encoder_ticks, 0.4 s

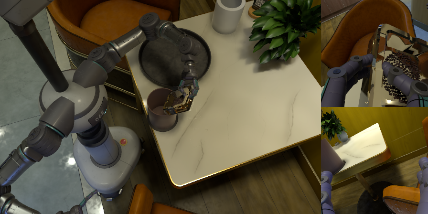R joints 120 122 50 120 -22 -42 21, 273 -281 859, 68 73 -7, 66 -65 -38, 83, tips 0 -50 96, 8 49 97, -8 49 97. L joints 111 65 88 93 -35 -53 24, 396 167 1009, 37 -85 -38, -91 -26 -31, 7, tips 0 11 95, 8 -5 97, -8 -9 96. Torso joints 181. Camera 522 -291 1855, -21 40 -89, 90 45 -1
3415,3432,2620,3417,1796,1570,2292,83,0,-50,96,8,49,97,-8,49,97,3316,2792,3044,3106,1646,1443,2319,7,0,11,95,8,-5,97,-8,-9,96,181

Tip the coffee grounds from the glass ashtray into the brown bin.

3415,3433,2620,3417,1796,1570,2292,83,0,-50,96,8,49,97,-8,49,97,3264,2855,3088,3191,1704,1523,2163,0,0,-18,73,8,18,80,-8,16,80,181
